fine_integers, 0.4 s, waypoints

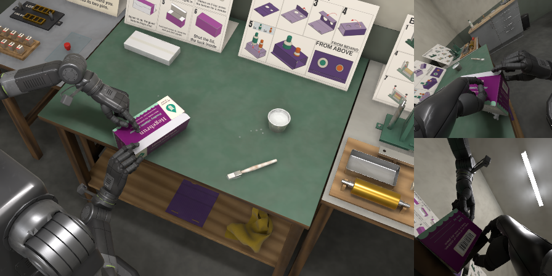R 401 -23 871, 99 -14 -5, 7 14 99, 28, tips 15 17 124, 15 76 125, 6 44 74, -10 40 66, -21 39 60. L 441 79 890, -3 -13 -99, -39 91 -10, 0, tips 33 -78 94, 29 -109 122, 5 -40 64, -10 -38 58, -22 -37 55. Base. Camera -91 -622 1976, 48 34 -81, 59 -81 1
40072,-2266,87076,12051,12221,9683,2843,1502,1666,12429,1515,7648,12543,621,4371,7380,-1013,4007,6623,-2121,3944,5950,44086,7927,89023,6118,-30161,1823,0,3304,-7781,9435,2862,-10919,12160,543,-4018,6419,-1016,-3805,5839,-2228,-3739,5499,0,0,0

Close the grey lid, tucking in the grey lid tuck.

40134,-1965,87529,11810,12322,9468,2852,1526,1689,12429,1511,7617,12541,619,4372,7391,-1047,3990,6562,-2086,3946,5950,44023,8074,88550,6130,-30148,1479,0,3311,-7775,9431,2759,-10425,12359,544,-3955,6419,-1021,-3812,5832,-2182,-3750,5564,0,10,0
